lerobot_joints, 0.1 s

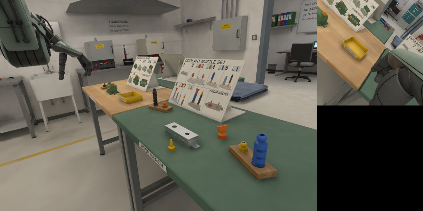R joints -76 41 73 -37 -101 65, 349 624 1090, 0 0 -100, 100 0 0, 106, tips 19 -13 148, 25 125 149, 5 100 146, -16 108 146. Torso joints 789. Camera 92 -330 1200, 60 73 -33, 75 -65 -8
{"j1.pos": -76.4, "j2.pos": 40.6, "j3.pos": 72.6, "j4.pos": -36.5, "j5.pos": -100.7, "j6.pos": 65.4, "grip.pos": 92, "thumb_x.pos": 19.4, "thumb_y.pos": -12.9, "thumb_z.pos": 147.5, "index_x.pos": 24.6, "index_y.pos": 125.1, "index_z.pos": 148.9, "middle_x.pos": 5.4, "middle_y.pos": 99.9, "middle_z.pos": 146.4, "ring_x.pos": -16.4, "ring_y.pos": 108.1, "ring_z.pos": 146.1, "t1.pos": 788.9}

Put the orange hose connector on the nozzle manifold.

{"j1.pos": -76.4, "j2.pos": 40.6, "j3.pos": 72.5, "j4.pos": -36.5, "j5.pos": -100.6, "j6.pos": 65.4, "grip.pos": 70, "thumb_x.pos": 19.3, "thumb_y.pos": -12.8, "thumb_z.pos": 147.6, "index_x.pos": 19.7, "index_y.pos": 125.1, "index_z.pos": 148.1, "middle_x.pos": 7.4, "middle_y.pos": 52.9, "middle_z.pos": 95.4, "ring_x.pos": -13.4, "ring_y.pos": 47.1, "ring_z.pos": 84.1, "t1.pos": 788.9}
